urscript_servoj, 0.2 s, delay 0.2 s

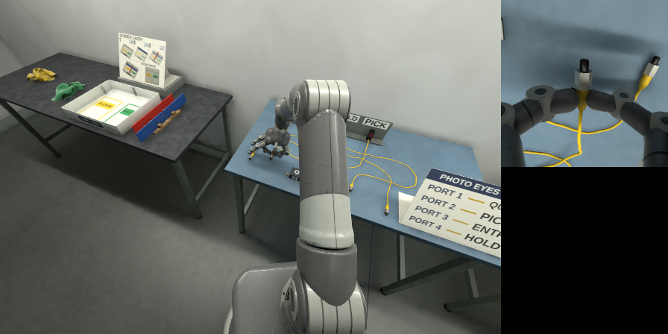R joints 6 50 1 82 -4 50 -94, 721 -27 62, 9 12 -99, 36 92 14, 6, tips 0 -18 157, 30 107 170, 0 12 160, -30 108 170. Torso joints 829. Base. Camera 16 149 833, 63 -6 -77, -10 -100 0
servoj([0.1083, 0.8752, 0.0218, 1.4388, -0.0703, 0.8770, -1.6387])
rq_move(245)
set_thumb([0.000, -0.018, 0.157])
set_index([0.030, 0.107, 0.170])
set_middle([0.000, 0.012, 0.160])
set_ring([-0.030, 0.108, 0.170])
set_torso([0.829])
set_base([0.000, 0.000, 0.0000])

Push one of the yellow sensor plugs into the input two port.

servoj([0.1455, 0.6542, 0.0522, 1.8249, 0.0473, 0.3526, -1.5666])
rq_move(255)
set_thumb([0.000, -0.011, 0.154])
set_index([0.030, 0.108, 0.169])
set_middle([0.000, 0.001, 0.154])
set_base([0.000, 0.000, 0.0002])
